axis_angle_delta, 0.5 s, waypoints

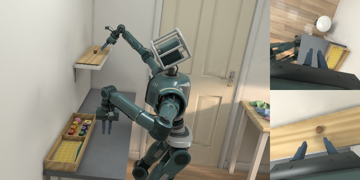R 495 -548 1271, 64 -3 -77, -5 -100 -1, 56. L 369 366 1064, 0 1 -100, 100 1 0, 17. Base. Camera 290 1533 1752, -3 -93 -36, -100 0 9

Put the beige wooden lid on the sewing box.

right position: 4.9 -3.4 -0.8; rotation: -0.59 -0.65 -0.47 0.3
left position: 0.0 0.0 0.0
